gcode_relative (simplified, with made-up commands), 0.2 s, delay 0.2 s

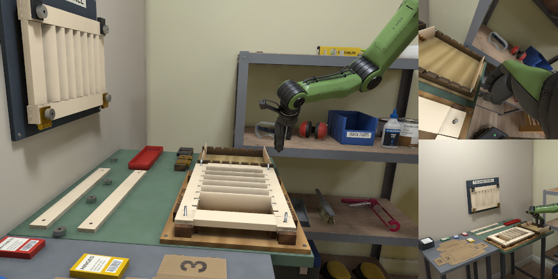R 316 -486 94, -2 -4 -100, -68 -73 4, 7, tips 15 37 124, 23 59 125, 6 59 125, -10 40 66. Base. Camera 1081 279 364, -52 -82 -23, -85 52 4

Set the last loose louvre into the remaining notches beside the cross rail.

G91 G1 X-3.8 Y-11.1 Z-0.1 A-0.5 B-0.3 C8.3 S7.6
M100 (thumb) 0.0 -8.8 2.5
M100 (index) 0.0 1.9 1.8
M100 (middle) -0.1 3.8 1.4
M100 (ring) 0.0 0.2 1.4
